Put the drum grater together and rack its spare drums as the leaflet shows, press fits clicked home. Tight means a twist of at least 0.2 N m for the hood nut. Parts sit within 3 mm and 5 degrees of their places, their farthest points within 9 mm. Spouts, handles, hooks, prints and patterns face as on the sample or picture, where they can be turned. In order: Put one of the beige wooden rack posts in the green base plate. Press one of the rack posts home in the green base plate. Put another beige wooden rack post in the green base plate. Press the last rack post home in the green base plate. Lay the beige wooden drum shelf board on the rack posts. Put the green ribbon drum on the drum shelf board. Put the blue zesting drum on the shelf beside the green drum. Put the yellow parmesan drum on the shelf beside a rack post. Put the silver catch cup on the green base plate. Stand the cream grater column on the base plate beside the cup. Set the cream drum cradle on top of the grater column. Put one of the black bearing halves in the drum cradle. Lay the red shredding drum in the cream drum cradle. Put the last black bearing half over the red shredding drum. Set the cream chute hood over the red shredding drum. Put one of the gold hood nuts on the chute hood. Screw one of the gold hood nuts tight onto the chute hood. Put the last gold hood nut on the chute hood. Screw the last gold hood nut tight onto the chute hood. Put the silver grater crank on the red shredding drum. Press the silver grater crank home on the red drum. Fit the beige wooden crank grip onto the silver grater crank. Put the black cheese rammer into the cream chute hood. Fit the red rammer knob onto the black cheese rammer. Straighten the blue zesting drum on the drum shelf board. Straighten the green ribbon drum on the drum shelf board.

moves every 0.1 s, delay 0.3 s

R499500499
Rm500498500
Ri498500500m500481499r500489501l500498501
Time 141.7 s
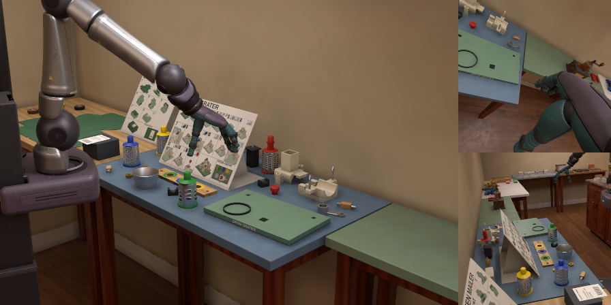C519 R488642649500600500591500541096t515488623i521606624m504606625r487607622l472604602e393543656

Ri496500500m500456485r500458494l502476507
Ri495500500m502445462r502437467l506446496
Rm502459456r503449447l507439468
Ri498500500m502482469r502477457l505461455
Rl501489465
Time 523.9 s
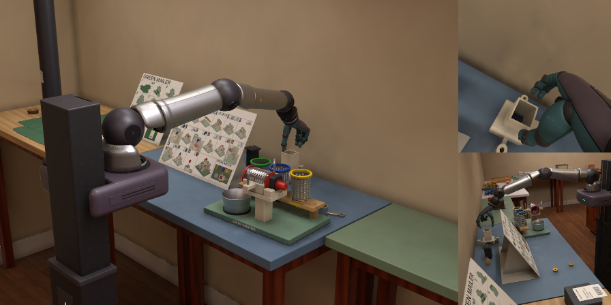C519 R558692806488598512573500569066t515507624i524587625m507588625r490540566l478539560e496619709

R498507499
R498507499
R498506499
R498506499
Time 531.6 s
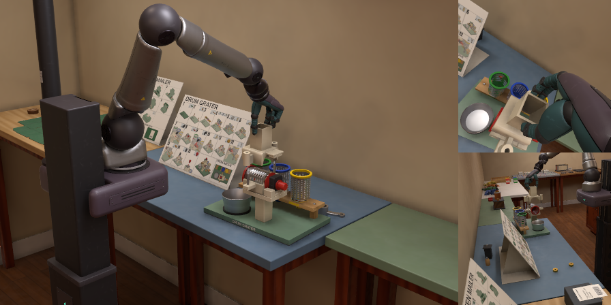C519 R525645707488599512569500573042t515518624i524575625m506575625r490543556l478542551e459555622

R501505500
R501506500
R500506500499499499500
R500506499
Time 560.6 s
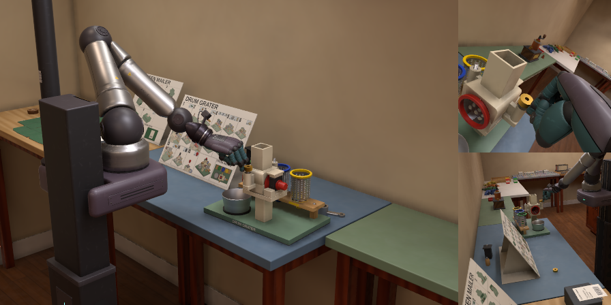C519 R509672694541591502583464458000t521544580i518545623m506544574r490541566l478539560e398582724

R505499506i499506502
R505499505
R506499505i498507502
R507500504i498508503
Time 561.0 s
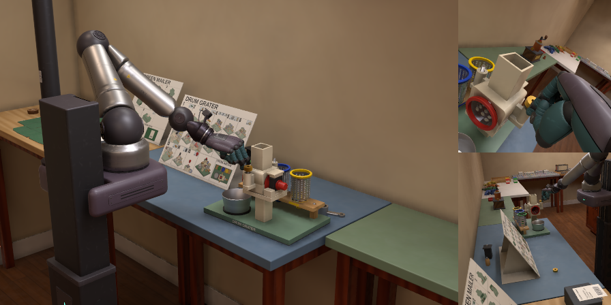C519 R510672697541591503583464458000t521544580i518544623m506544574r490541566l478539560e396586725

R508500503
R508500501
R509500499
R509499497i499507502
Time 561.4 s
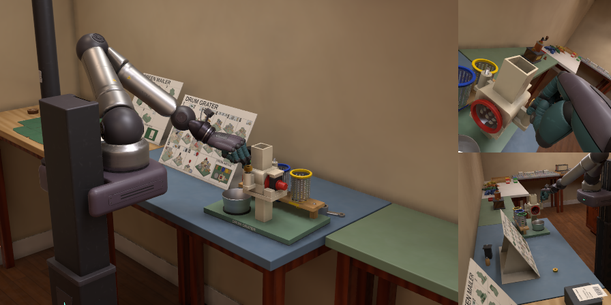C519 R512672699541591503583464459000t521544580i518545623m506544574r490541566l478539560e396588726

R508499496
R507500495i499507502
R506500493i498509503
R506500492i498509502
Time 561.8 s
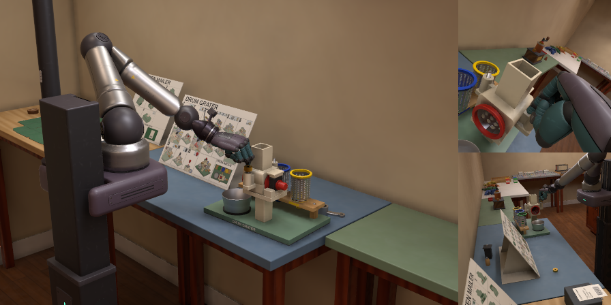C519 R515672699541591503583464459000t521544580i517547624m506544574r490541566l478539560e400586727

R505500491
R503500491i500501500
R502500491i501495499e515484494
R501499491i501494499e514484493
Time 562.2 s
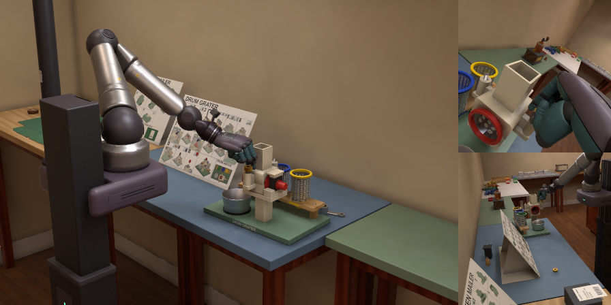C519 R517672698541591503583464458000t521544580i516556626m506544574r490541566l478539560e405583726

R500499491e512486493
R498500491i500496499e509490495
R497500491i500497499e507491495
R497500491e506492496
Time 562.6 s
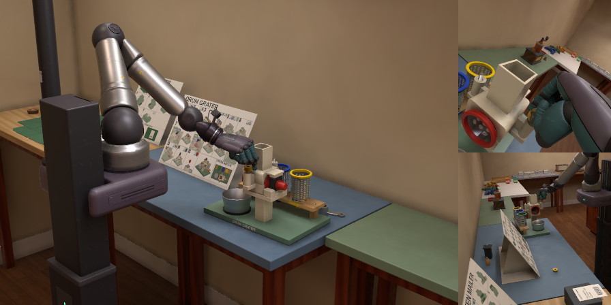C519 R517672695541591503583464458000t521544580i517553626m506544574r490541566l478539560e409578724

R496500491i501496499e505493496
R496499492i501494498e504494496
R495499492e502494496
R494500492e500496496
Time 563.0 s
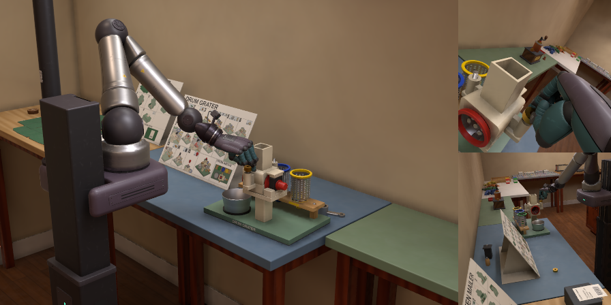C519 R516672693541591503583464458000t521544580i516553626m506544574r490541566l478539560e412575723

R494500493i501494498e499497496
R493500495i501494498e497498497
R493499497i501494498e494499498
R493499498i501494498e491501499
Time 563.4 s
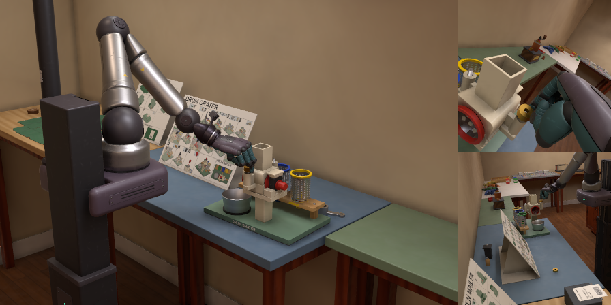C519 R515672691541591503583464458000t521544580i517551625m506544574r490541566l478539560e412574722

R493499499i501494498e490502499
R493500500e489504500
R493500502i501492497e486506501
R494500503i501496498e485508502
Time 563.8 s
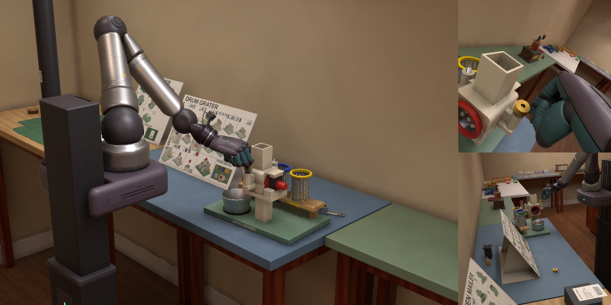C519 R512672690541591503583464458000t521544580i517548625m506544574r490541566l478539560e410574721

R495500504e484509502
R496500504i500499499e485510502
R498500505i499505502e485511503
R499499505i499506503e485512504
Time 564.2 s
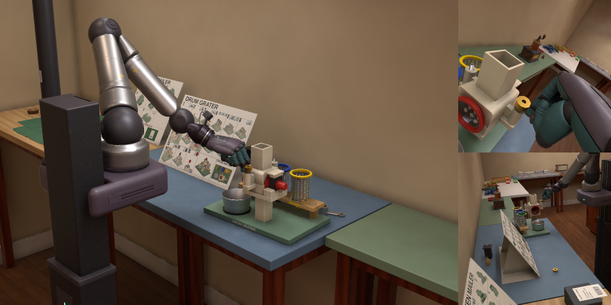C519 R510672691541591503583464458000t521544580i519541622m506544574r490541566l478539560e406576721

R500499506e486513504
R501499507i499505502e488512504
R503500507e490512505
R504500508i499505502e492512505
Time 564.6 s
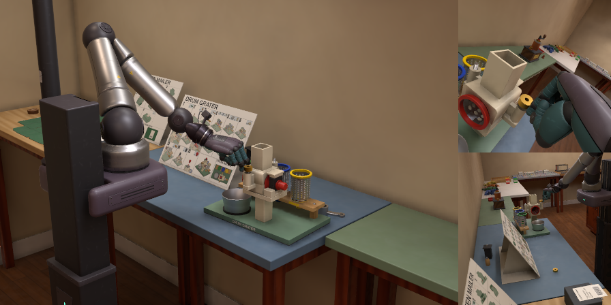C519 R509672693541591503583464458000t521544580i518544623m506544574r490541566l478539560e401579722

R505500507i499506502e493512505
R506500507i499507502e494511505
R506499505e496510505
R507499505e498509505
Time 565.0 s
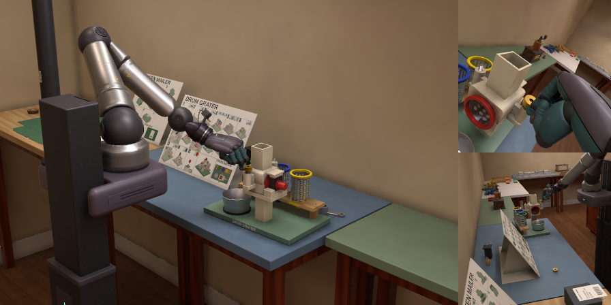C519 R510672696541591503583464458000t521544580i518544623m506544574r490541566l478539560e398583724

R507499503e500508505
R507500503e501506505
R508500502e505503504
R508500500i499508503e508499503
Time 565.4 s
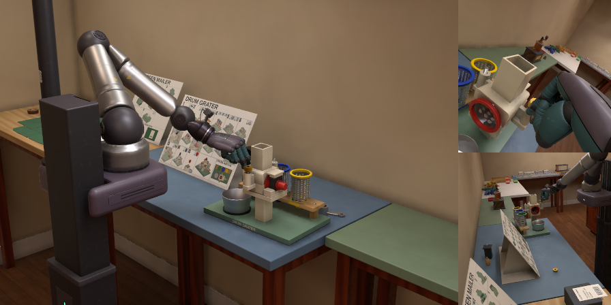C519 R511672698541591503583464458000t521543581i518544623m506544574r490541566l478539560e397586725

R509500498i498508503e511496502
R509499497i498509503e513494501
R508500495i498510503e514492500
R507500493e516489499
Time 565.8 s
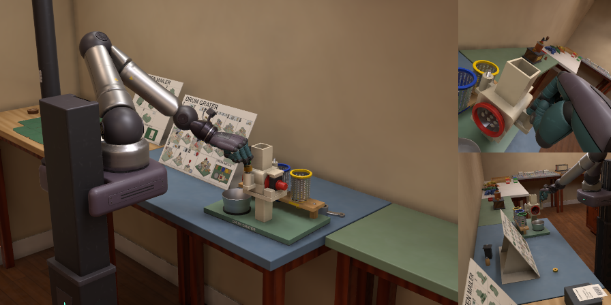C519 R514672699541591503583464458000t521543580i518546624m506544574r490541566l478539560e399586726

R506500492e516487497
R505500491i499505501e516487497
R503500491i500501500e515488496
R502499491i500499500e513488496
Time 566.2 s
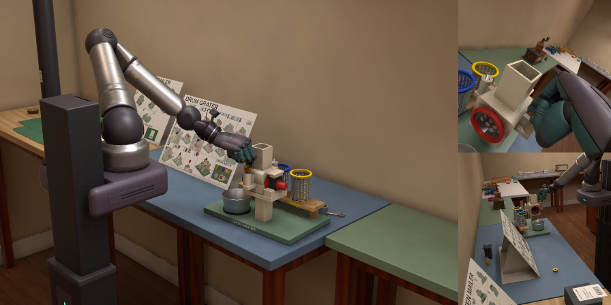C519 R516672698541591503583464459000t521544580i516554626m506544574r490541566l478539560e404582726

R501500491e512488495
R500500490i499500500e511489495
R499500491i499500500e509490495
R498499491i500499500e507491495
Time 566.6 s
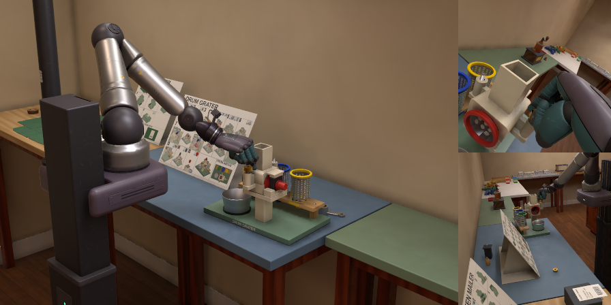C519 R517672696541591503583464458000t521544580i516554626m506544574r490541566l478539560e409578724

R497499492i500498500e506492495
R497499492i500497499e505493495
R497500492i500496499e505493495
R495500492i501495498e503494496
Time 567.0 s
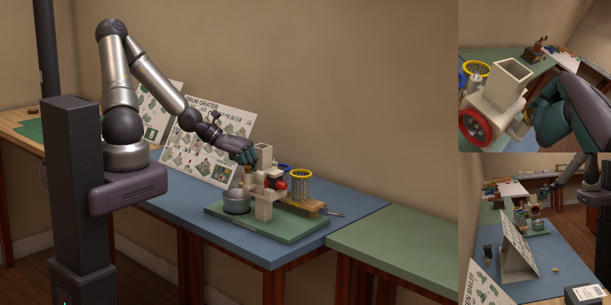C519 R516672694541591503583464458000t521544580i516554626m506544574r490541566l478539560e412575723

R494500492i501494498e501495496
R493500493i501495499e499496497
R493500494i501494498e498497497
R493500496e495499498
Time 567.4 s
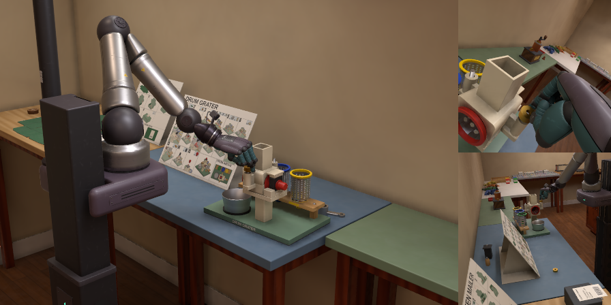C519 R515672691541591503583464458000t521544580i517552626m506544574r490541566l478539560e413573721

R493500497i501494498e492500498
R493500499i500497499e490502499
R493499500i500497499e488504500
R493499502
